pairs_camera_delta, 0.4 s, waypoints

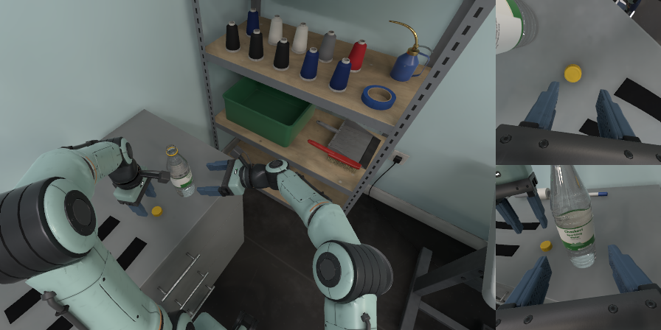R -122 40 756, -91 6 41, 21 -78 59, 79. L -292 110 725, 0 60 80, -17 79 -59, 52. Camera 723, 0 -60 -80

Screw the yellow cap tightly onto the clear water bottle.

R: position x=+0 y=+0 z=+0 rotation rx=+0.1 ry=+0.1 rz=+0.1 | L: position x=+1 y=+1 z=+2 grip=-3
